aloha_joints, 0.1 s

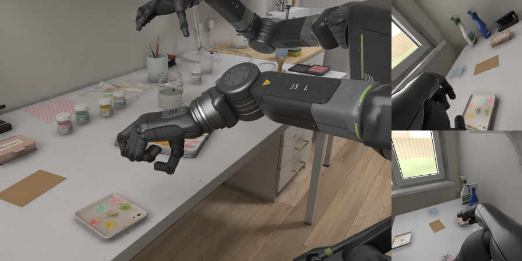R joints 64 64 -22 104 -88 58 -142, 565 -265 1022, 19 72 -66, 96 0 27, 96, tips 15 -12 123, 21 106 124, 4 106 125, -13 107 122, -28 104 102. L joints 105 46 -99 105 34 -53 73, 650 155 855, 37 -4 -93, -91 16 -38, 18, tips 17 -24 106, 17 -70 107, 6 -43 74, -10 -41 65, -22 -39 60. Torso joints 155. Camera 666 756 1193, -16 -90 -41, -98 17 1
[1.841, 0.795, -1.733, 1.833, 0.600, -0.919, 1.269, 0.19, 0.017, -0.024, 0.106, 0.017, -0.070, 0.107, 0.006, -0.043, 0.074, -0.010, -0.041, 0.065, -0.022, -0.039, 0.060, 1.109, 1.112, -0.378, 1.821, -1.537, 1.005, -2.472, 1.00, 0.015, -0.012, 0.123, 0.021, 0.106, 0.124, 0.004, 0.106, 0.125, -0.013, 0.107, 0.122, -0.028, 0.104, 0.102, 0.155]

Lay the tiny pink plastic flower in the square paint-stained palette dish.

[1.856, 0.815, -1.734, 1.870, 0.615, -0.934, 1.266, 0.19, 0.016, -0.023, 0.106, 0.017, -0.070, 0.107, 0.006, -0.043, 0.074, -0.010, -0.040, 0.066, -0.021, -0.039, 0.059, 1.113, 1.111, -0.378, 1.820, -1.538, 1.008, -2.470, 1.00, 0.015, -0.012, 0.123, 0.021, 0.106, 0.124, 0.004, 0.106, 0.125, -0.013, 0.107, 0.122, -0.028, 0.104, 0.102, 0.154]
